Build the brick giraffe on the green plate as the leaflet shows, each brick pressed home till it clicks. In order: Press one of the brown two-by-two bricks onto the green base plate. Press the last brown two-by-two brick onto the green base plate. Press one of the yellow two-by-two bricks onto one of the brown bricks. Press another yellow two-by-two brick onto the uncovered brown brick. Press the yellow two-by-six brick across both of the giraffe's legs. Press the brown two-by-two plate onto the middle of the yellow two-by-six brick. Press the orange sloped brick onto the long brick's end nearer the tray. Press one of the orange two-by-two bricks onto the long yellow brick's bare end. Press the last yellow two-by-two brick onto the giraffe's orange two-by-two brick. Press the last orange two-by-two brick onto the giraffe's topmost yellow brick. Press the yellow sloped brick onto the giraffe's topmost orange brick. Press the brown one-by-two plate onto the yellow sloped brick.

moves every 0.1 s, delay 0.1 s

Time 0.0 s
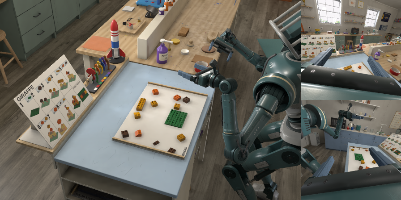C539 R605745661463507407413462532110e686779692 L546708569429506570570513570110e599770497

hold
B501501503
B502502513
B504504526
B506506538
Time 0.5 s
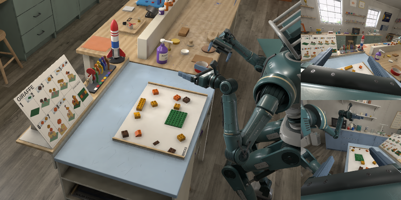C539 R603745659465507407412462530110e684779692 L546708566427506568568513572110e599770495

B508508550
B510509560
B511510568
B512512575
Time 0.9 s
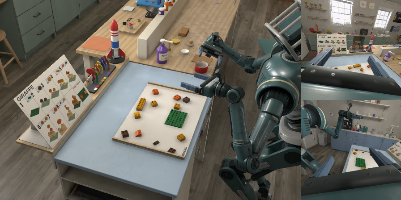C539 R587745645480507402409462516110e665779690 L546708544418506556557513581110e608770484

B513513577
B513513579
B513513579
B512512576
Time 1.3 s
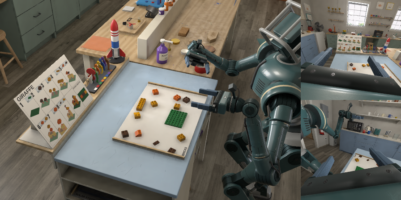C539 R569745620502507400407462495110e635779681 L551708512407506536537513592110e625770468

B511511571
B510510564
B509509554
B507507545
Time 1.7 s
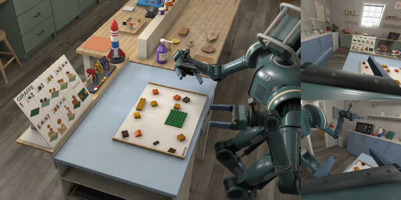C539 R558745594522507403410462477110e609779667 L562708485402506517518513598110e644770456

B505505533
B503503519
B501501507
hold
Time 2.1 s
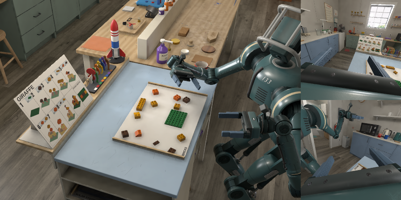C539 R555745583530507405413462469110e598779658 L568708474401506509510513599110e654770452

hold
hold
hold
R501504504501502500460
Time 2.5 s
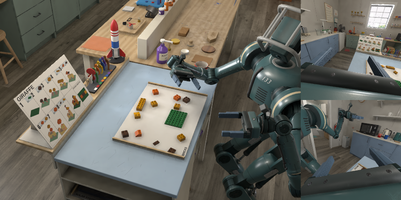C539 R555745583530507405413462470110e598779658 L568708475401506509510513599110e654770452

R501509509502504500460
R501513514504508499460
R501515516506511498460
R500518518508514497460
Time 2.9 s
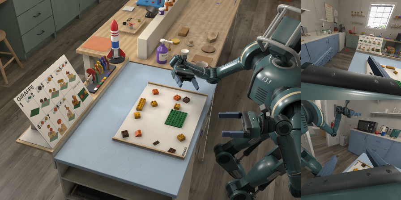C539 R555749587522511403410464475086e602780662 L568708475401506509510513599110e654770452

R500520519509515497460
R500521521509516497466
R501521521509517496500
R501521521509517495500
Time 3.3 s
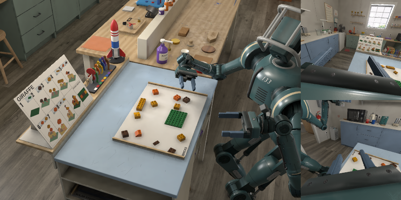C539 R556757595501523403405471492050e613781673 L568708475401506509510513599110e654770452

R501521521508516495500
R501520522508516495500
R501521522508516494500
R501520522507516493500
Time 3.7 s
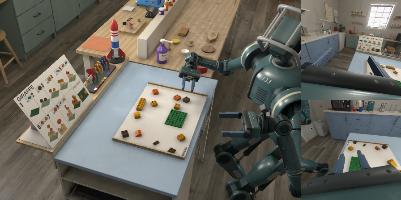C539 R556766604481535408403478512038e626780683 L568708475401506509510513599110e654770452

R501521523507516493500e527494514
R502520523507516493500
R502520522506516493500
R503520522506516492500
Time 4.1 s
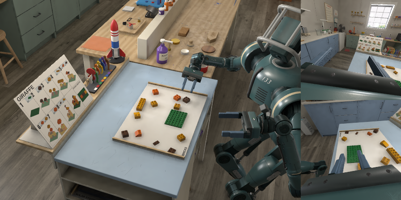C539 R557774614465547419406485532038e637777689 L568708475401506509510513599110e654770452

R503521522506516492500
R503521523505516492500
R503521523504516492500
R503520522504516491500
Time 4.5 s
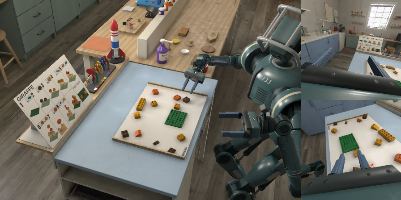C539 R558783623453557432415492552038e647773693 L568708475401506509510513599110e654770452

R502519520504515491500
R502518516503513493500
R502515512502510494500
R500511508502507496500
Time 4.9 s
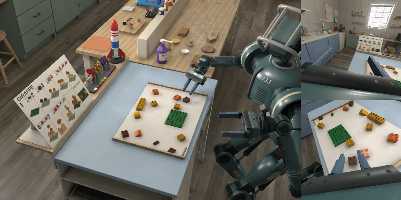C539 R559790631448565445427498568038e653773693 L568708475401506509510513599110e654770452

R499508505501505497500
hold
hold
hold
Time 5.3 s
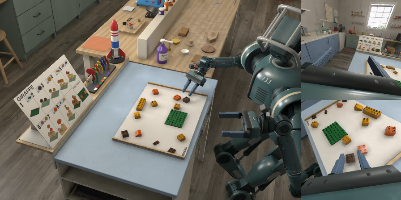C539 R559793633447568449431500572038e654773692 L568708475401506509510513599110e654770452

R500506497
R501512494501499500500
R501516493
R500517494
R500514497
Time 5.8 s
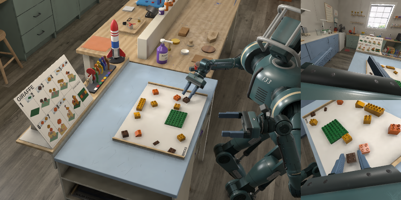C539 R560797631447568449430500572038e654775691 L568708475401506509510513599110e654770452

R500511499
R500507500
R500504499
hold
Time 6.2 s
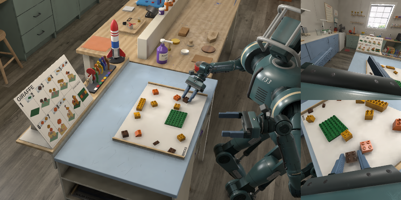C539 R559802630447568449430500572038e655776690 L568708475401506509510513599110e654770452

R500500500
R500499500500500500461
hold
R500500500
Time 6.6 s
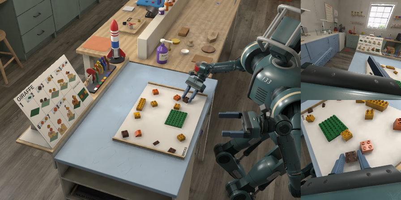C539 R560802630447568449430500572035e655777690 L568708475401506509510513599110e654770452

hold
R500499500
R500493500
R498485498500499500500
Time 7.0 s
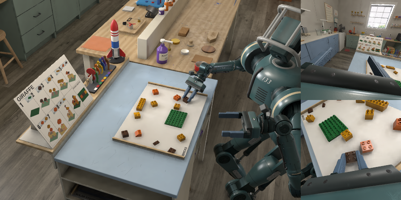C539 R560802630447568449430500572030e655777690 L568708475401506509510513599110e654770452

R493478489500495500500
R487474480500490500500
R480476469500486500500
R476481461500483500500e442505487
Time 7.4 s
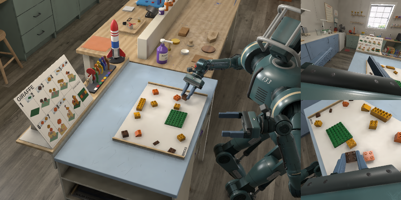C539 R556793624452568445424500565030e646775692 L568708475401506509510513599110e654770452

R477491457500483500500e445511476
R480500457500483500500
R484507462500486500500
R489511471500489501500
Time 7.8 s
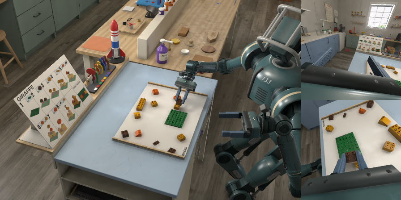C539 R546790607468569435411500545030e624778684 L568708475401506509510513599110e654770452

R494511480499492501500
R496507487499495500500
R498503493500497500500
hold
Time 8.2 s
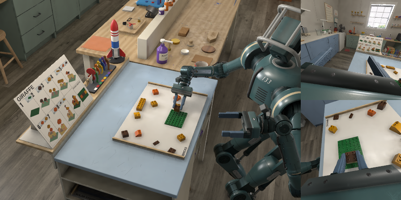C539 R544794599474568431406500535030e616781677 L568708475401506509510513599110e654770452

hold
R500500501
hold
hold
R500500501
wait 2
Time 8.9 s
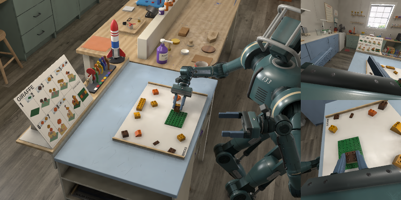C539 R544794599475568432406500535030e616781676 L568708475401506509510513599110e654770452

hold
R503504501
R506507501
R505509499500500499500
R502509498
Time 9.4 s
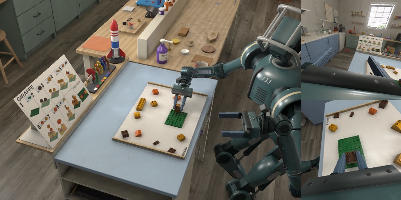C539 R545796599475568432406500535030e617781677 L568708475401506509510513599110e654770452

R500507498
hold
hold
hold
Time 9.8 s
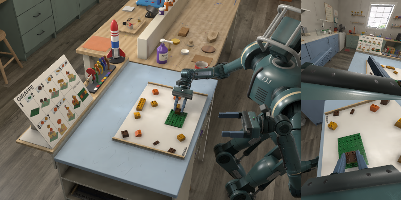C539 R545798599475569432406501535030e618782676 L568708475401506509510513599110e654770452

hold
hold
R500499499
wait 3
R500503499
R500505499
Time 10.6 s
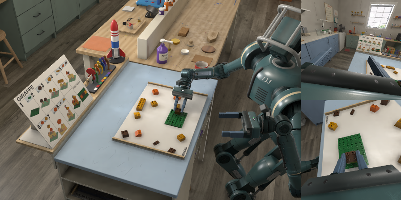C539 R545798598475569432406501535030e618782676 L568708475401506509510513599110e654770452

R499506499
R499504500
R499502499
R499501498
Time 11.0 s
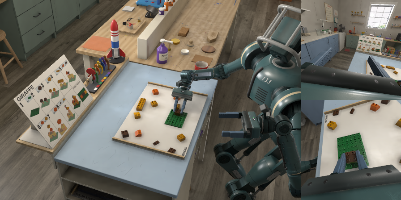C539 R545800598475568431406500534030e618782676 L568708475401506509510513599110e654770452

R500501497
R501501499
R502501501
R501501503
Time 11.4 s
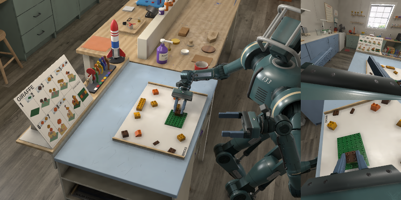C539 R545800597475568431406500535030e618782675 L568708475401506509510513599110e654770452

R500505502501500500500
R499509500
R499512500502501499500
R499512500
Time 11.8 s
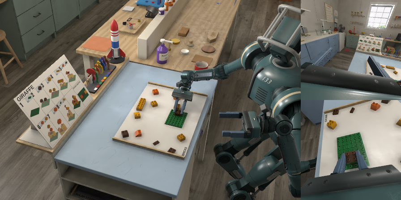C539 R545801598475568432406500535030e618782676 L568708475401506509510513599110e654770452

hold
hold
R500507500501500499500
R500503500501500500500
R500501500
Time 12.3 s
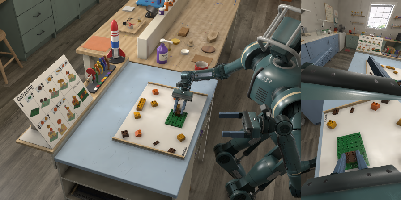C539 R545801598475568432406500535030e618782676 L568708475401506509510513599110e654770452

R500500500500500500517
hold
R500499500
hold
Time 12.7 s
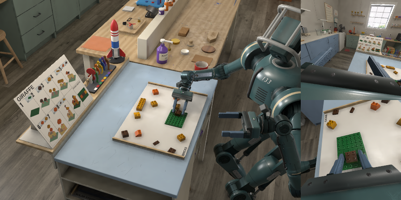C539 R545801598475568431406500535047e619783676 L568708475401506509510513599110e654770452

R500499500
R501494503
R502487508
R503479516e502492510
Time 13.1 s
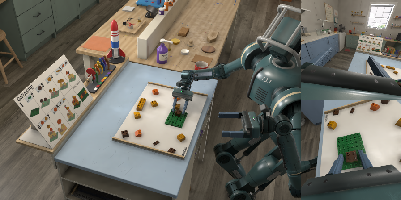C539 R546799599475568432406500535047e619782676 L568708475401506509510513599110e654770452

R503474523500499500500
R503472532499497500500
R502472539498496501500
R501475542498496501500
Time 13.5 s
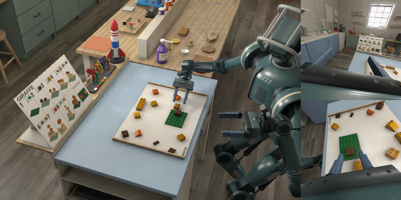C539 R547788610476568431405500532047e620777683 L568708475401506509510513599110e654770452

R501477539498496500500
R501481533499497500500
R501485527499497500500e504492508
R500492519
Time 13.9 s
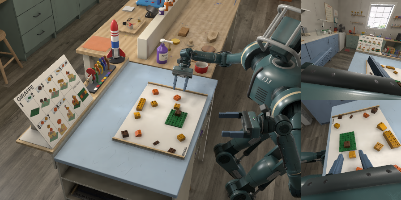C539 R547779625479566428404500528047e623769690 L568708475401506509510513599110e654770452

R499498511
R499501505
hold
hold
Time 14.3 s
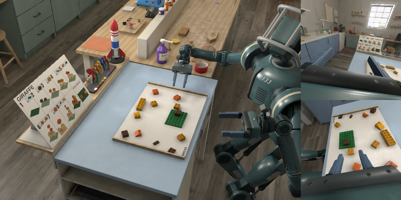C539 R547778629480566427404500526047e624768692 L568708475401506509510513599110e654770452

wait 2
R495501494500501500500
R488502488500503500500
R479503479500507500500
R471505472499510500500
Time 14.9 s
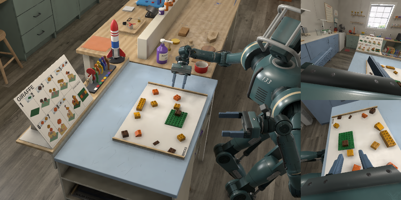C539 R545779627479566428404500528047e622769690 L568708475401506509510513599110e654770452

R465506466499513501500
R461506463499515501500
R460506462499516501500
R459506461499516501500e472511463
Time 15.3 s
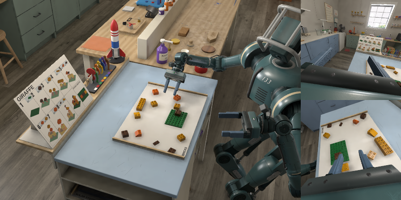C539 R531781614466565432410500544047e612773681 L568708475401506509510513599110e654770452

R460506461500516501500e473510460
R460506462500516501500
R460507463499516501500
R460507462499516501500
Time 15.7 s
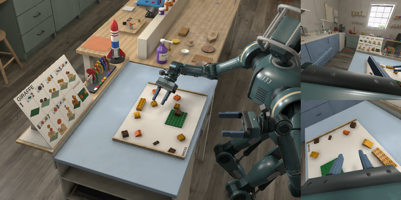C539 R514784598451564441422500563047e600777665 L568708475401506509510513599110e654770452

R461507462499516501500
R461506463500516501500
R460507463500516501500
R461507463499516501500
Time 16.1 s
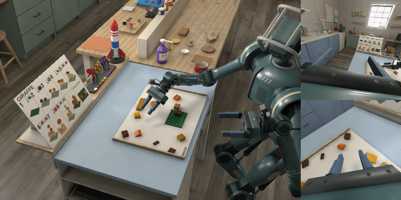C539 R498787582439563452438500579047e590776647 L568708475401506509510513599110e654770452

R462507463499516501500e479477452
R465507466500515501500e478467459
R469507473500513501500e481465463
R474508479500511501500e486466464
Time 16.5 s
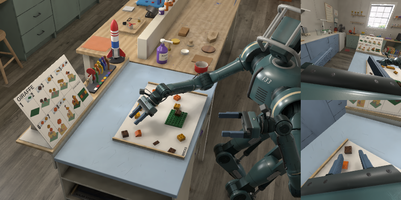C539 R482790567429562466457500590047e581767627 L568708475401506509510513599110e654770452

R482507486500508500500e492472470
R488505492500505500500e497480478
R495504497499503500500
hold
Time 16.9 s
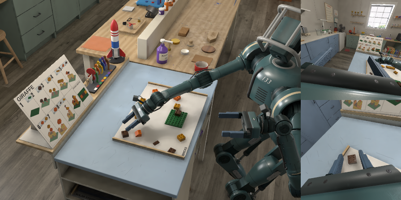C539 R474792560426562475468500595047e577755614 L568708475401506509510513599110e654770452

hold
hold
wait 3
R500501501
hold
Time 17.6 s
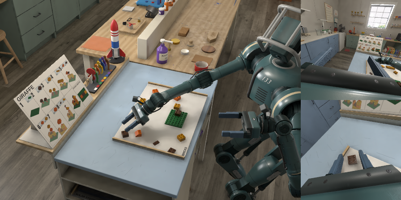C539 R473793560425562475469500595047e577754614 L568708475401506509510513599110e654770452

hold
hold
R503501499
R506503499
R505505499e500503506
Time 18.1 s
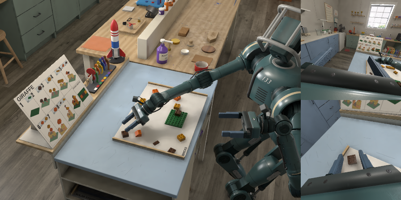C539 R474793560425562475469500595047e577755614 L568708475401506509510513599110e654770452

R501505499e499497502
R499504500
R499502500
hold
